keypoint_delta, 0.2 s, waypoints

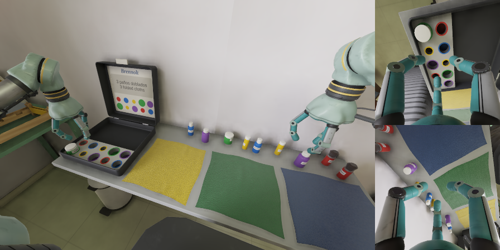R 362 295 316, 0 100 0, -98 0 -20, 45, tips 0 -31 147, 27 15 147, -27 15 147. L -415 355 430, 0 100 2, -3 -2 100, 55, tips 0 36 147, 31 -18 147, -31 -18 147. Base. Head 20 36. Camera 476, 0 59 81, 100 0 0

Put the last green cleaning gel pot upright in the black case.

R500500500t500500500i500500500m500500500 L559499503499499505510500497t500500500i500500500m500500500
